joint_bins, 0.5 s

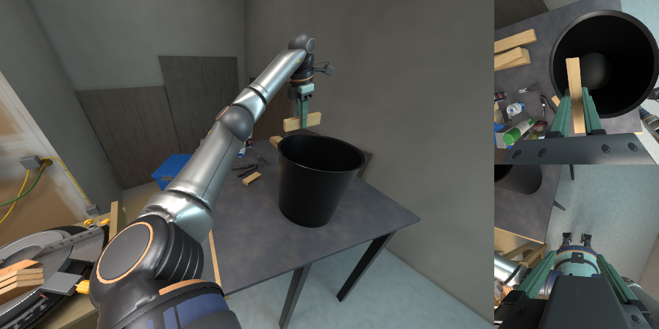R joints 158 -2 -105 54 -23 115 -116, 284 18 517, 0 0 -100, 0 -100 0, 80. L joints 110 41 -64 39 -112 110 -27, 562 456 369, 28 2 -96, -35 -93 -12, 18. Torso joints 389. Camera 88 75 552, 46 72 -53, 84 -54 0

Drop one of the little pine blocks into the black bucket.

128 128 128 128 128 128 128 255 70 144 134 206 135 90 213 0 128
